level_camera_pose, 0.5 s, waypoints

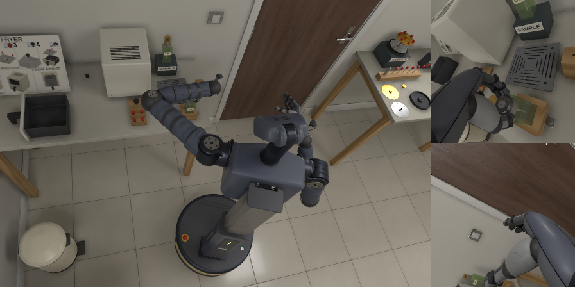R 557 1179 906, -82 -10 57, 56 11 82, 96, tips 15 -12 123, 21 106 124, 4 106 125, -13 107 122, -28 104 102. L 123 1349 988, 0 100 0, 87 0 -50, 36, tips 15 -21 125, 24 -71 126, 6 -73 126, -10 -40 66, -21 -39 60. Base. Camera 2351, 16 87 47, 98 -18 0
R639795476418490557556511582096t500500500i500500500m500500500r500500500l500500500 L531837497500600500587500450036t500500500i500500500m500500500r500500500l500500500 B500500500

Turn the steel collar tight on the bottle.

L531837497499600501570501428017t501483496i499510497m500509497r500500497l500500497
